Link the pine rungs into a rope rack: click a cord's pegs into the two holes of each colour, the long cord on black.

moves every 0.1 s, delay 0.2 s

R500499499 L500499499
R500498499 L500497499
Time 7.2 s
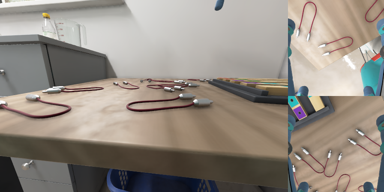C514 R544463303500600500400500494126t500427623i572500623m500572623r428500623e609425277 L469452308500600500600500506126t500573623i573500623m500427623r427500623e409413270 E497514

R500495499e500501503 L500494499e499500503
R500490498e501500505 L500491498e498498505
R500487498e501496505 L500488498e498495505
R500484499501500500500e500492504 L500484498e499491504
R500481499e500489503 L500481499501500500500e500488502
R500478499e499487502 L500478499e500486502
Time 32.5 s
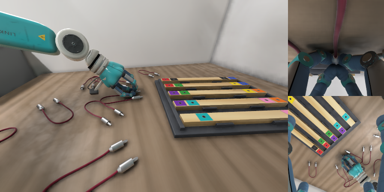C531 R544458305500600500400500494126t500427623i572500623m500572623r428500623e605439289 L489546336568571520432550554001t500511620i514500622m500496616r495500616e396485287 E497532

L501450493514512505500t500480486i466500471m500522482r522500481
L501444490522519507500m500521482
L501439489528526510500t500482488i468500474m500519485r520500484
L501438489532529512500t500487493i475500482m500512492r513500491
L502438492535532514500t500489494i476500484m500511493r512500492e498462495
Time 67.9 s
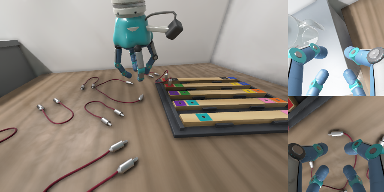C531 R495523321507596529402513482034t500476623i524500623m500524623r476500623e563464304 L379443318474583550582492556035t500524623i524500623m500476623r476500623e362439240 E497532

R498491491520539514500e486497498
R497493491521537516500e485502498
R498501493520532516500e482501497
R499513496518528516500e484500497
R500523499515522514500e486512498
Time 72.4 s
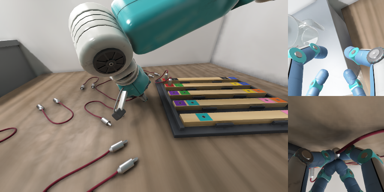C531 R496537328521571568450448570001t500489621i513500623m500503618r495500619e552471303 L379443318474583550582492556035t500524623i524500623m500476623r476500623e362439240 E497532

R494431518503513519500e513469500 Le500501500
R493428519503514520500e510468499 Le500501500
R493428519503515520500e506472497
R493429519502515520500e503475496
R492429518502515521500e500473494
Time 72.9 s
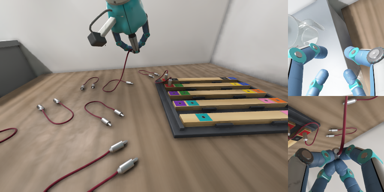C531 R493504335513573567482435574001t500489621i513500623m500503618r495500619e558458303 L379444318474583550582492556035t500524623i524500623m500476623r476500623e362439240 E497532

R490428517502516523500
R487429513501517524500
R484428511500519526500
R481430507499520528500
R478433503499520529500e473472481
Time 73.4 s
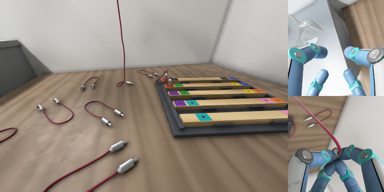C531 R487462345501575566538439569001t500489621i513500623m500503618r495500619e553441298 L379443318474583550582492556035t500524623i524500623m500476623r476500623e362439240 E497532

R477446497502518529500e480478484
R477461491506516528500e490487490
R479480486508512524500
R479492481508509521500
R480498479507507520500
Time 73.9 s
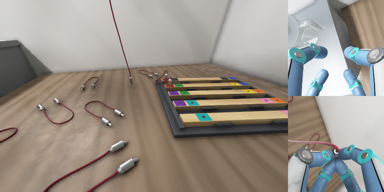C531 R476435345485571569580468550001t500489621i513500623m500503618r495500619e545432292 L379443318474583550582492556035t500524623i524500623m500476623r476500623e362439240 E497532

R479500479505507520500
R479504479497508517500
R480510480489509515500
R486519482485510516500
R496527487483512517500
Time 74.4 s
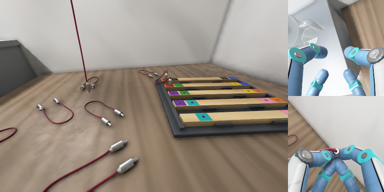C531 R463434334473558577595500533001t500489621i513500623m500503618r495500619e540436292 L379443318474583550582492556035t500524623i524500623m500476623r476500623e362439240 E497532

R513525495483511514500
R528519501486508509500
R538514506491506507500e524532518
R544513509495505506500e528542518
R548513512498504505500e533535515
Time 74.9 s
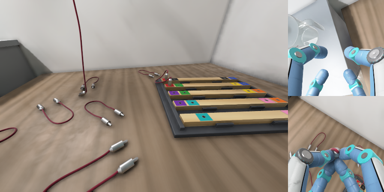C531 R466446330471571565595528512001t500489621i513500623m500503618r495500619e544445297 L379443318474583550582492556035t500524623i524500623m500476623r476500623e362439240 E497532

R550512514499503503500
R550512515499502502500
R551512515499502503500
R551512515499502503500
R551513515499502502500
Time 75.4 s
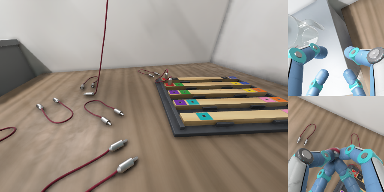C531 R494454338468571563593538504001t500489621i513500623m500503618r495500619e568465305 L379443318474583550582492556035t500524623i524500623m500476623r476500623e362439240 E497532

R549515514498502502500
R547519513498502503500e541524491
R539528509499502503500e539528488
R529539503
R519549499499501501500
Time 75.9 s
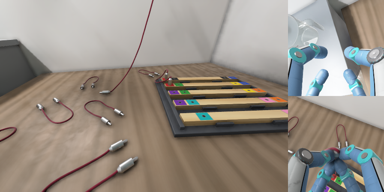C531 R521464346467571562590543499001t500489621i513500623m500503618r495500619e591479301 L379443318474583550582492556035t500524623i524500623m500476623r476500623e362439240 E497532

R515554496499502502500
R514558495
R514559495500501501500
R513557495499501502500e509552468
R513557495499501502500e499559463
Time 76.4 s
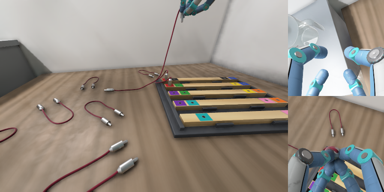C531 R531494345466571562589545497001t500489621i513500623m500503618r495500619e603503289 L379443318474583550582492556035t500524623i524500623m500476623r476500623e362439240 E497532

R513554495500501502500e494556461
R512548496500501501500e499540464
R509535497
R505521498500501500500
R502510499
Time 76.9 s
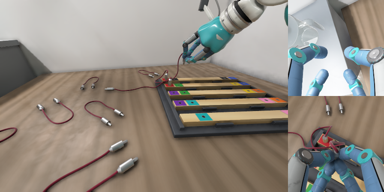C531 R538521343465570562588548495001t500489621i513500623m500503618r495500619e603525273 L379443318474583550582492556035t500524623i524500623m500476623r476500623e362439240 E497532

hold
R500499499
hold
hold
R494504510499500501500
R489510521499500502500
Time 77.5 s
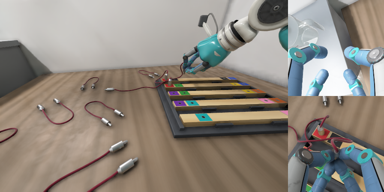C531 R539527343466570562588548494001t500489621i513500623m500503618r495500619e603528269 L379444318474583550582492556035t500524623i524500623m500476623r476500623e362439240 E497532

R487513522
R490513517500500501500
R495511508
R498508502
R500508499
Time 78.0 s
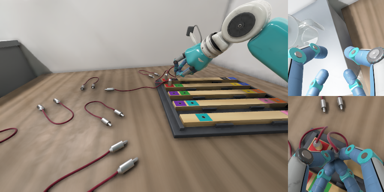C531 R534534352464570561587550494001t500489621i513500623m500503618r495500619e597529272 L379444318474583550582492556035t500524623i524500623m500476623r476500623e362439240 E497532

R500507499
R500507499
R501508499
hold
R501505499499500500500
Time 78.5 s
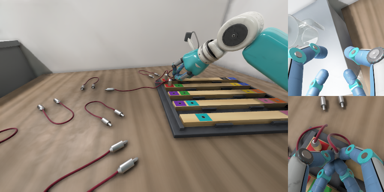C531 R533537353464569562586550494000t500489621i514500623m500503618r495500619e597531271 L379444318474583550582492556035t500524623i524500623m500476623r476500623e362439240 E497532

hold
hold
hold
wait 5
R501500499
R502495498
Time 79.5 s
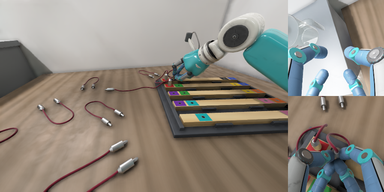C531 R534537353463569562586551495000t500489621i514500623m500503618r495500619e597531270 L379443318474583550582492556035t500524623i524500623m500476623r476500623e362439240 E497532

R503487495499500499500t500532472i456500451m500466461r534500461e506493505
R506481489499500499500t500528478i459500461m500470470r530500470
R509481484498500498500t500526481i462500467m500473475r528500475
R511485481497500498500
R509489484497500499500i462500466m500473474r528500474
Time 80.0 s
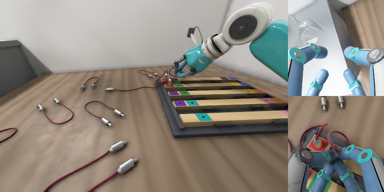C531 R535533350464571561587550494000t500489621i514500623m500503618r495500619e599529272 L379443318474583550582492556035t500524623i524500623m500476623r476500623e362439240 E497532

R507493489498500499500
R503496494
hold
hold
hold
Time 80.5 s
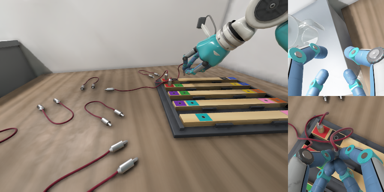C531 R539528343466574558588547492000t500489622i513500623m500503618r494500619e603527271 L379443318474583550582492556035t500524623i524500623m500476623r476500623e362439240 E497532

hold
hold
hold
R494503510504500503500
R488508520507500506500
R487512520507500506500
